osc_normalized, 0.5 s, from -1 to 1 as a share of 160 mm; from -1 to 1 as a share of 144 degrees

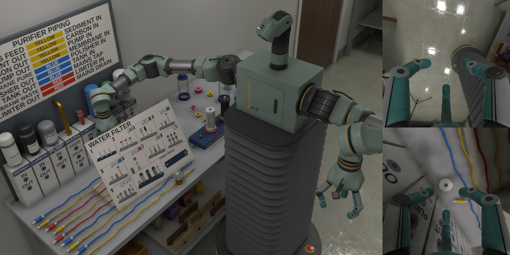R 455 -566 896, 0 0 -100, 82 58 0, 57, tips 0 -37 146, 32 18 146, -32 18 146. L 345 433 1122, 1 0 -100, 64 -77 1, 69, tips 0 43 147, 37 -21 147, -37 -21 147. Base. Camera 1167 705 2017, -55 -58 -60, -69 72 -6

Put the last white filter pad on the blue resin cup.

[0.002, -0.002, -0.164, 0.000, 0.000, 0.000, 0.20, 0.000, 0.000, 0.000, 0.000, 0.000, 0.000, 0.000, 0.000, 0.000, 0.002, 0.001, -0.001, 0.000, 0.000, 0.000, 0.02, 0.000, 0.000, 0.000, 0.000, 0.000, 0.000, 0.000, 0.000, 0.000, 0.000, 0.000, 0.000]
